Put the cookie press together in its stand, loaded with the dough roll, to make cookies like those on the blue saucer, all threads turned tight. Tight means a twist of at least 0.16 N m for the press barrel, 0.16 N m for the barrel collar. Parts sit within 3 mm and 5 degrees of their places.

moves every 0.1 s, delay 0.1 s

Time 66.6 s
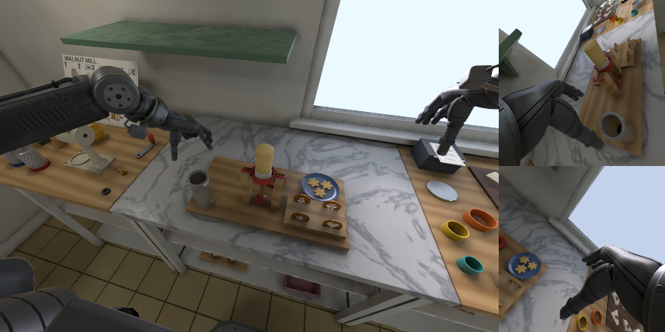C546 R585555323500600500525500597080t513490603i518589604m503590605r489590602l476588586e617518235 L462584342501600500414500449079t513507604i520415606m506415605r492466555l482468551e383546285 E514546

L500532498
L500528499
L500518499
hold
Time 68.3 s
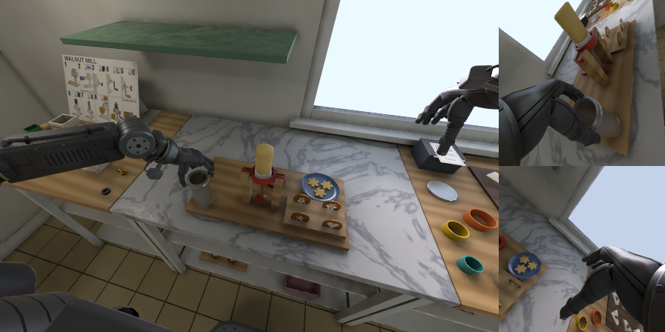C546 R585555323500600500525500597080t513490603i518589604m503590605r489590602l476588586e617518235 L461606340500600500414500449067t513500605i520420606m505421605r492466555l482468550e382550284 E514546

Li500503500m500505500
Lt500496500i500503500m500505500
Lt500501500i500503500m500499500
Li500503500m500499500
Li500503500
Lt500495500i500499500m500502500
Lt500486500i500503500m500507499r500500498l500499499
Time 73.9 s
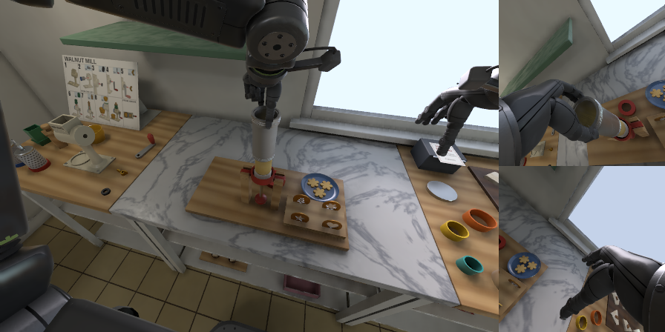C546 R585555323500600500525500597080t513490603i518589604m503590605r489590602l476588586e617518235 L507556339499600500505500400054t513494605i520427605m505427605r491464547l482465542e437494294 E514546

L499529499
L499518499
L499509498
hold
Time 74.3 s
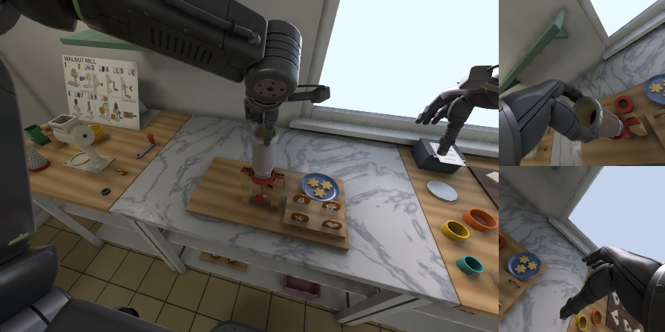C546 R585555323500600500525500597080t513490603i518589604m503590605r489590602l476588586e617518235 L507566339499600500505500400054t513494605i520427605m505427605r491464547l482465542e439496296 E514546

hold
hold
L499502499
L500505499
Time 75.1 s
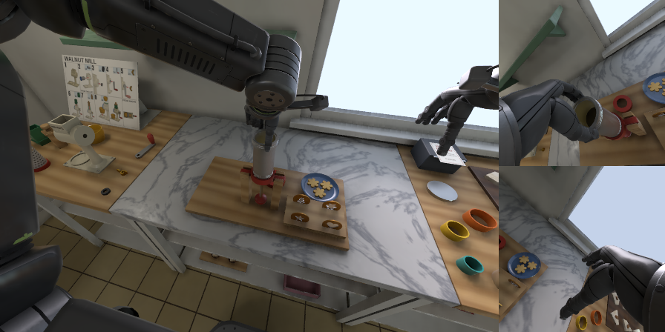C546 R585555323500600500525500597080t513490603i518589604m503590605r489590602l476588586e617518235 L508570339499600500505500400054t513494605i520427605m505427605r491464547l482465542e440497298 E514546

hold
hold
hold
L498499499
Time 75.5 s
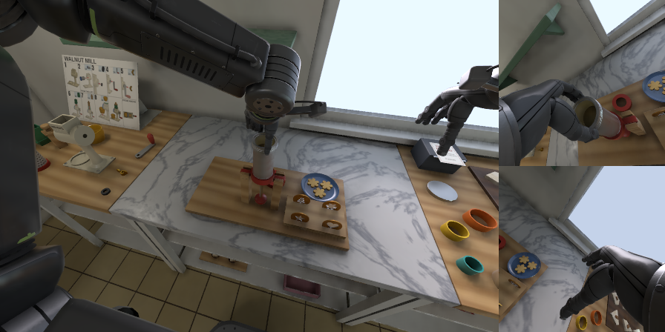C546 R585555323500600500525500597080t513490603i518589604m503590605r489590602l476588586e617518235 L508572339499600500505500400055t513494605i520427605m505427605r491464547l482465542e441498298 E514546

hold
L499499499500502500500t501472495i499514499m500514497
L499499499500515500500t502462491i498519498m500519496
L499499499500530500500t502461490i498520498m500520496e472509504
L498499499500544499500t502460489i498521497m500522495
L497499499500553499500e454525508
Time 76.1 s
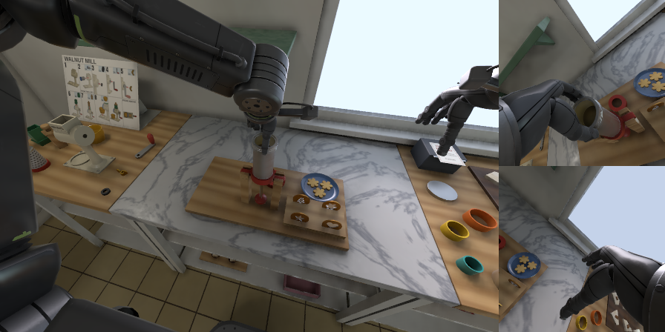C546 R584555323500600500525500597080t513490603i518589604m503590605r489590602l476588586e617518235 L508572339499600500489499401054t513494605i520427605m505427605r491464547l482465542e436499299 E514546

L497499499501555499500
L498499499501553499500
L498499499501550499500
L498499500501548499500
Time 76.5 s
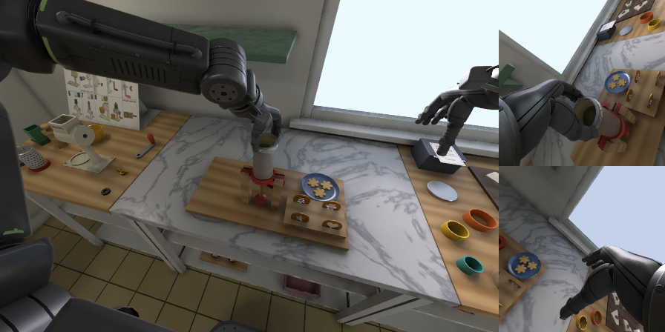C546 R585555323500600500525500597080t513490603i518589604m503590605r489590602l476588586e617518235 L508572339499600501425500434054t513493605i520427605m505427605r491464547l482465542e421509302 E514546

L499499500500549499500
L499499500500551500500e499540520
L499499500500554500500
L499499499500557499500e519532521
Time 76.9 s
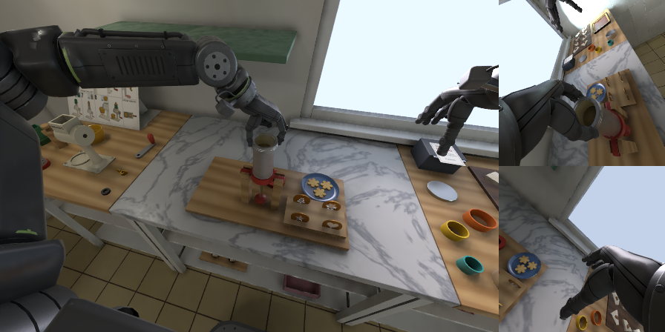C546 R585555323500600500525500597080t513490603i518589604m503590605r489590602l476588586e617518235 L507572339499600502401499489054t513493605i520427605m505427605r491464547l482465542e416523308 E514546

L499499499499554499500
L499500499499546499500t501469494i499516499m500517497
L500499498499530499500t500489499i500506500m500506499
L500499498500515500500t500501500i500499500m500499500
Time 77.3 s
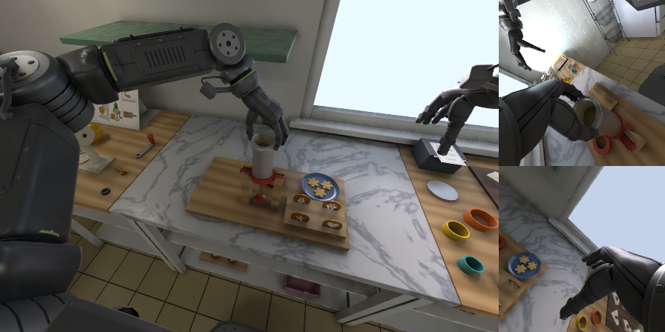C546 R584555323500600500525500597080t513490603i518589604m503590605r489590602l476588586e617518235 L507572339501600502413500549054t513494605i520427605m505427605r491464547l482465542e423533315 E514546

Lt500501500i500498500
L499497499t500501500i500498500m500498500
L499494499500499500500t500501500i500498500m500498500
L499491499500495500500t500505500i500495500m500494500r500501501l500501501
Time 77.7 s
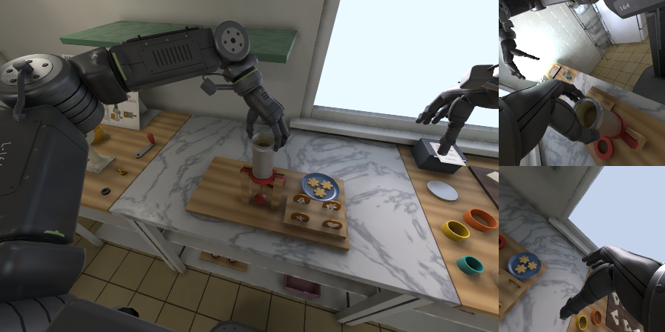C546 R585555323500600500525500597080t513490603i518589604m503590605r489590602l476588586e617518235 L507571339501600502417500556059t514497604i520425605m505425605r491464547l482465542e426534316 E514546

L499490499499481500500t499510499i499490500m500490500r500502503l501502502e489489493
L499491499498465500500t499508500i499492500r500501505l500501503e479483487
L499494499499448500500t499503500i500497500m500497500l500501503e473476481
L499497498499439500500i500502500m500502500r500500502l500501505e475469477
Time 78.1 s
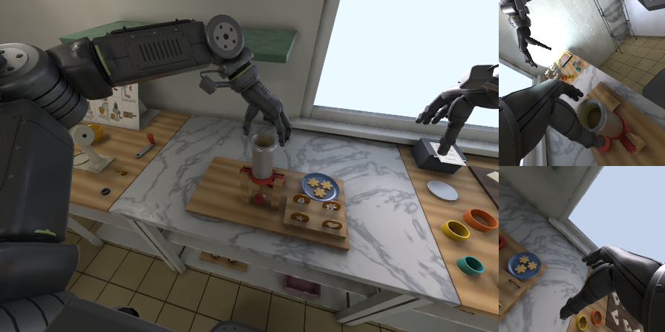C546 R584555323500600500525500597080t513490603i518589604m503590605r489590602l476588586e617518235 L507568339500600501405500530078t513506604i520415605m505415605r492466550l482466545e422531314 E514546

L500498498500438499500m500502500r500499503
L500498498500440498500l501500503
L500498499500442498500r500500502e511451475
L500499499500443499500r500500501e521457481
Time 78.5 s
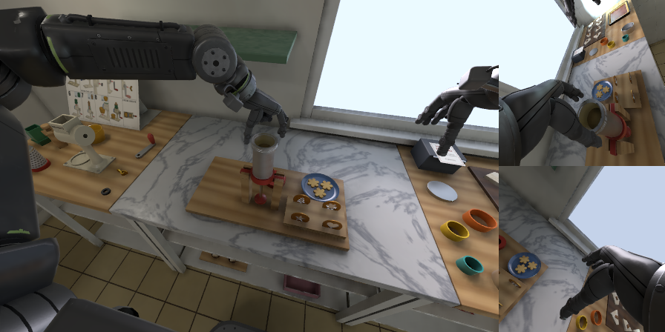C546 R585555323500600500525500597080t513490603i518589604m503590605r489590602l476588586e617518235 L507568339500600500410500456074t513504604i520417606m505417605r492465554l482467549e416518306 E514546

L500499499500439500500
L500499499500436500500r500501501
L500500500501438500500
L500502500501446500500
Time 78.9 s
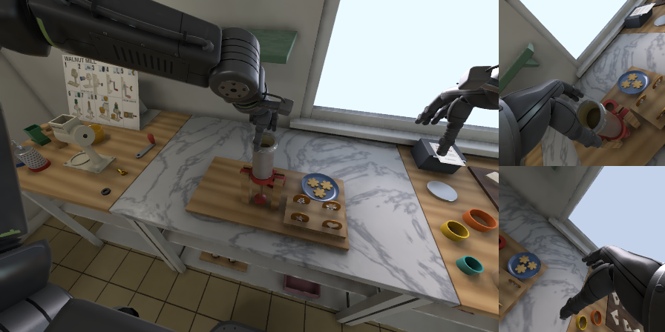C546 R585555323500600500525500597080t513490603i518589604m503590605r489590602l476588586e617518235 L507568339501600499465499406074t513504604i520417606m505417605r492466555l482467550e426503299 E514546

L500506500501464501500
L499509499501481501500t500497500i500502500m500502500
L499508499t500495500i500504500m500505500
L498505499t500495500i500504500
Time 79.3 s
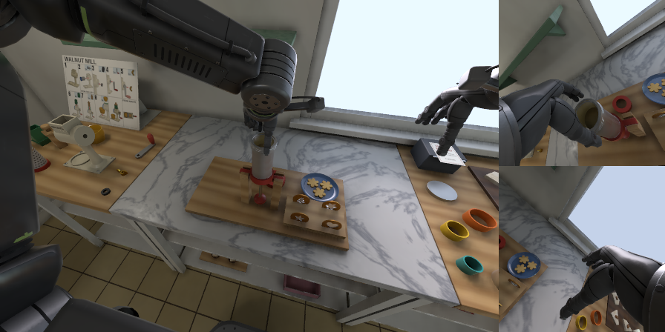C546 R584555323500600500525500597080t513490603i518589604m503590605r489590602l476588586e617518235 L507571339501600500506500400071t513503605i520419606m505418605r492466555l482467550e439498298 E514546

Lt500495500i500504500m500505500
L499501499t500495500i500504500m500505500
Lt500495500i500504500m500505500
L499500499500503500500t500495500i500504500m500505500
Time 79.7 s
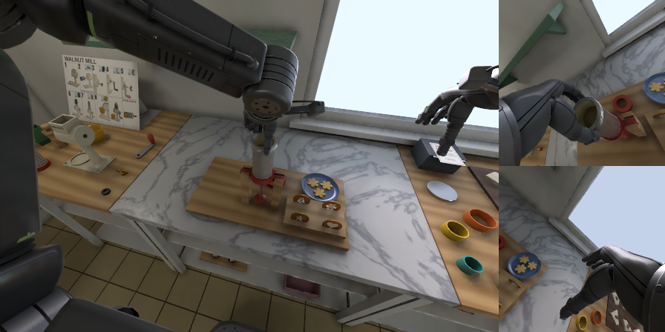C546 R585555323500600500525500597080t513490603i518589604m503590605r489590602l476588586e617518235 L507572339501600500507500400060t513497604i520424606m505425605r492466555l482467550e440498299 E514546

L499500499500515500500t500501500i500504500m500500499e487503500
L499500499500530500500t500494500i500502500m500503499
L499500499500545500500t501477498i500509500m500510499r500500498l500500499
L498499499500554500500t502463493i499516499m500517497l500500498e454526509
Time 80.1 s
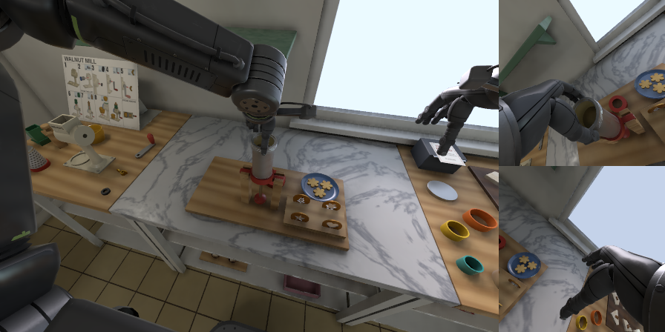C546 R585555323500600500525500597080t513490603i518589604m503590605r489590602l476588586e617518235 L507572339500600500483500401057t513496604i520426605m505426605r492466555l482467550e435499299 E514546

L498499500501555499500t503460490i499519498m500520496r500500497
L499499500501553499500t503460489i498521497m500522495l501500498
L499499500501550499500r500500498l501500498
L499499500500549499500r500500498
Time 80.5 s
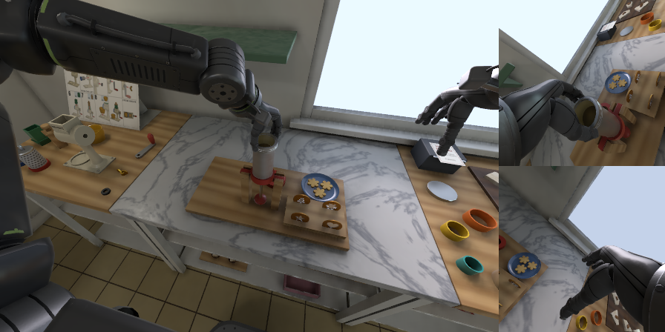C546 R585555323500600500525500597080t513490603i518589604m503590605r489590602l476588586e617518235 L507572339500600500425500433054t513493605i521427605m505426605r492466552l482467547e421510302 E514546

L499499500500549499500r500500498l500500498
L499499500500551499500e499539519
L500500499500554499500t501460489r500500498l500500498
L500500499500556499500
